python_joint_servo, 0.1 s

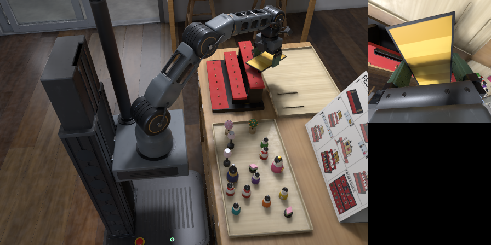R joints -31 40 61 0 78 -5, 548 288 160, 0 0 -100, 58 -82 0, 89. Torso joints 349. Base. Camera 175 -831 962, 0 70 -72, 100 -6 -6
arm.servo_j([-0.534, 0.700, 1.070, -0.002, 1.369, -0.083])
arm.gripper.move(0.089)
torso.move(0.349)
base.move(0.000, 0.000, 0.000)

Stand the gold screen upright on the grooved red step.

arm.servo_j([-0.570, 0.646, 1.166, -0.002, 1.326, -0.395])
arm.gripper.move(0.079)
